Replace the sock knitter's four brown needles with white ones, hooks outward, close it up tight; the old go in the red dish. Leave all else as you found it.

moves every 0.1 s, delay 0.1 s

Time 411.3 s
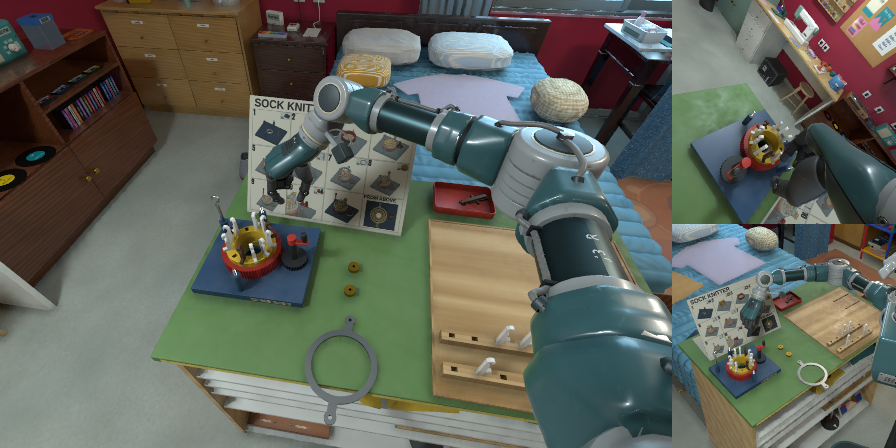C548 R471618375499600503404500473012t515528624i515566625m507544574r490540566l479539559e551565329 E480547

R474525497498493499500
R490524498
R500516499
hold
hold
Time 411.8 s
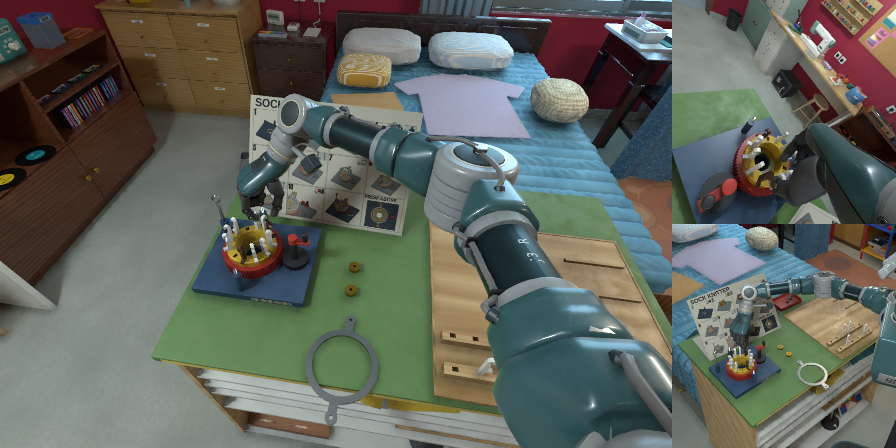C548 R463628374500600500406500465012t515528624i515566625m507544574r490540566l479539559e542570329 E480547

hold
hold
hold
R499500499
hold
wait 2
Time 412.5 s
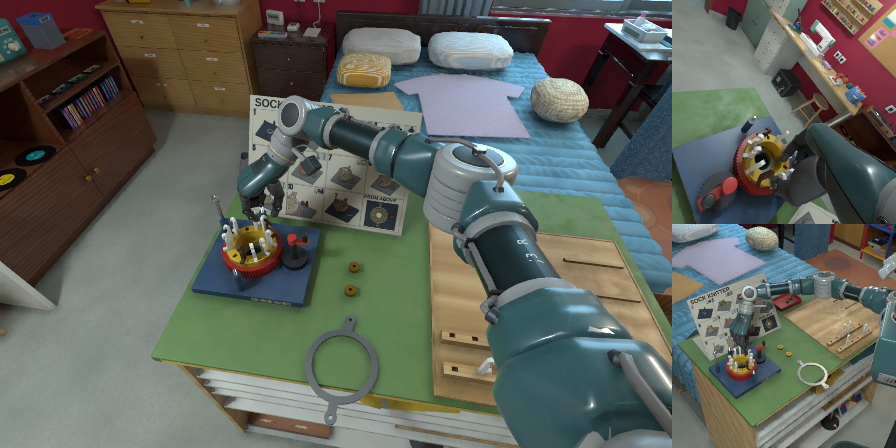C548 R462628374500600500406500465012t515528624i515566625m507544574r490540566l479539559e541571329 E480547

R500507498500499500500
R501515498e494506500
R501521499e493508499
R500520499
R499520498
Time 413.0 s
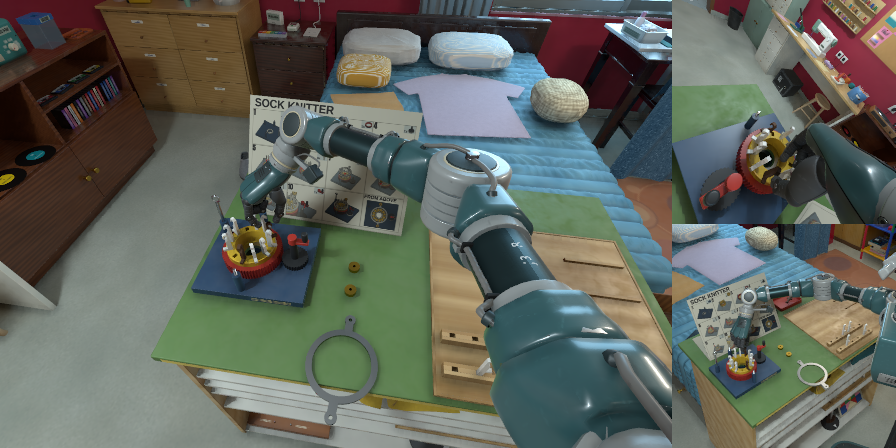C548 R463636374500600500407500464012t515528624i515566625m507544574r490540566l479539559e540573329 E480547

R500517498
R500510499
hold
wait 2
Rt500504500i500497500
hold
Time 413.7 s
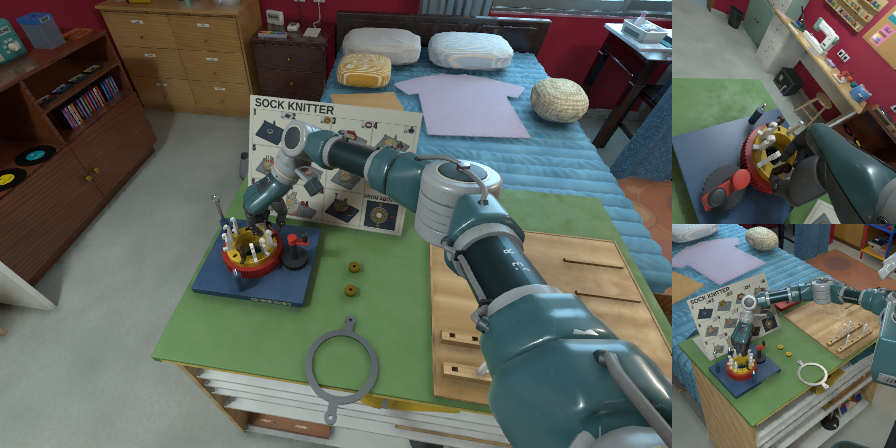C548 R463640374500600500407500464012t515528624i515566625m507544574r490540566l479539559e539576328 E480547

Ri500497500
Rt499503500i500497500
Rt499503500i500497500
Rt500503500i500496500
Rt500503500i500496500
